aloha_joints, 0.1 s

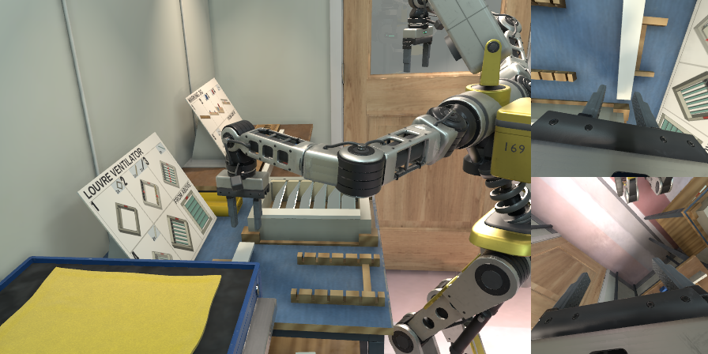R joints 141 52 -107 95 -57 111 -135, 381 -269 346, 0 0 -100, 0 100 0, 110. L joints 116 92 -110 88 89 -96 -67, 344 560 109, 0 0 -100, 89 46 0, 47. Torso joints 357. Base. Camera -426 1225 609, 67 -65 -36, -71 -70 -6
[2.031, 1.611, -1.925, 1.539, 1.552, -1.674, -1.165, 0.43, 2.457, 0.903, -1.863, 1.655, -0.991, 1.936, -2.361, 1.00, 0.357, 0.000, 0.000, 0.000]

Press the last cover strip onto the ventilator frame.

[2.015, 1.592, -1.923, 1.467, 1.547, -1.655, -1.088, 0.43, 2.457, 0.903, -1.863, 1.655, -0.991, 1.937, -2.361, 1.00, 0.357, 0.000, 0.000, 0.000]
